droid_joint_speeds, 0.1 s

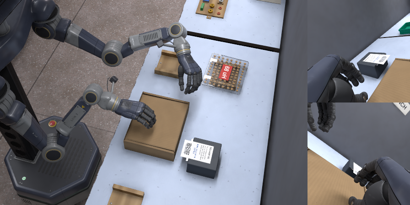R joints -3 35 -30 104 -20 -75 32, 595 -51 115, 54 -1 -84, 84 -1 54, 30, tips 15 25 124, 21 69 125, 4 70 125, -12 69 122, -28 71 109. L joints 3 72 15 41 44 -85 -40, 704 108 153, 4 -53 -85, -72 58 -39, 19, tips 15 -30 124, 21 -63 126, 4 -64 126, -13 -63 122, -28 -66 109. Torso joints 426. Base. Camera 842 -820 1335, -16 57 -81, 96 27 -1

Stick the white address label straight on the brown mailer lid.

[0.23, 0.19, 0.15, -0.54, 0.22, 0.67, -0.13, 0.78, 0.013, 0.076, -0.023, 0.000, -0.052, -0.010, 0.000, -0.022, -0.010, 0.000, 0.000, 0.000, 0.000, 0.000, 0.000, 0.08, -0.02, 0.05, -0.05, 0.30, -0.27, -0.77, 0.81, 0.000, 0.000, 0.000, 0.000, 0.000, 0.000, 0.000, 0.000, 0.000, 0.000, 0.000, 0.000, 0.000, 0.000, 0.000, 0.000, 0.000, 0.000, 0.00]
